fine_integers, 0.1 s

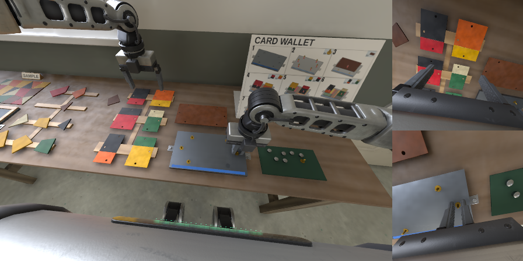R 335 -117 27, 0 0 -100, -1 -100 0, 15. L 532 240 124, 0 0 -100, -1 -100 0, 106. Base. Head 5 54. Camera 113 7 434, 58 6 -81, 10 -100 0
33499,-11677,2750,-31369,183,-6,1534,53190,24033,12389,31403,-234,-65,10600,0,0,0,952,9426

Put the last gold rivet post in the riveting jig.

33502,-11677,3250,-31366,200,22,1534,53193,24037,12395,31403,-233,-63,10600,-5,-6,-4,933,9416
